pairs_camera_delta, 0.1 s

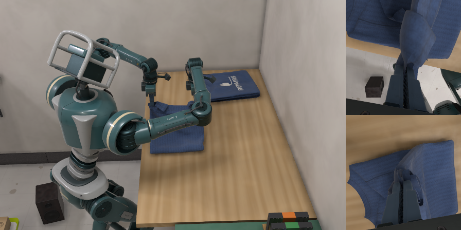R 115 -67 1875, 6 80 60, 2 60 -80, 3. L -103 -62 1877, 3 80 60, 2 60 -80, 3. Base. Camera 2079, -3 -80 -60

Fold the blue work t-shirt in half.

R: position x=-1 y=+3 z=+24 rotation rx=+0.4 ry=+0.9 rz=-1.2 grip=+2 | L: position x=+1 y=+4 z=+25 rotation rx=+0.1 ry=+0.0 rz=+0.0 grip=+2 | base forward=+0 left=+0 turn_left=+0.0
